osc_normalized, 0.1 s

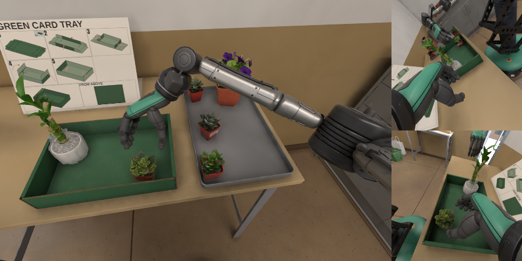R 441 55 918, -39 9 -92, 21 98 0, 67, tips 15 5 125, 21 88 125, 4 87 126, -13 89 122, -27 90 109. L 484 472 964, 0 -7 -100, 2 100 -7, 37, tips 15 -21 124, 21 -73 126, 4 -73 125, -12 -73 121, -27 -75 109. Base. Head -10 40. Camera 143 -14 1282, 66 -13 -74, -17 -98 2

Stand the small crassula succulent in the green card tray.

[-0.048, -0.123, 0.066, -0.010, -0.139, 0.063, -0.51, 0.000, 0.000, 0.000, 0.000, 0.000, 0.000, 0.000, 0.000, 0.000, 0.000, 0.000, 0.000, 0.000, 0.000, 0.000, 0.000, 0.000, 0.000, 0.000, 0.000, 0.000, 0.23, 0.000, 0.000, 0.000, 0.000, 0.000, 0.000, 0.000, 0.000, 0.000, 0.000, 0.000, 0.000, 0.000, 0.000, 0.000, 0.000, 0.000, 0.000, 0.000, 0.000]
